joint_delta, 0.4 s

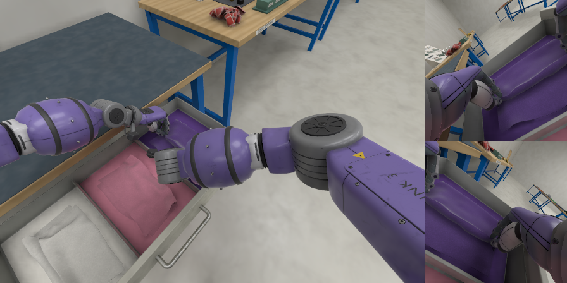R joints 93 -3 -111 81 32 -95 130, 470 63 726, 9 -6 -99, 85 -52 10, 0, tips 16 41 123, 23 53 125, 4 51 124, -12 48 122. L joints 82 50 -83 75 86 -22 -18, 585 231 727, 9 -6 -99, -81 58 -11, 0, tips 16 -41 124, 23 -53 125, 5 -50 124, -13 -48 122. Torso joints 409. Base. Head 6 54. Camera 166 7 1279, 58 6 -81, 10 -99 0

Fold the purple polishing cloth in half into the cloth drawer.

R491511527514486486483500t502521490i497486494m500496498r500500500 L511507494513479484527500t502478490i497515493m500505498r500500500 B500500500
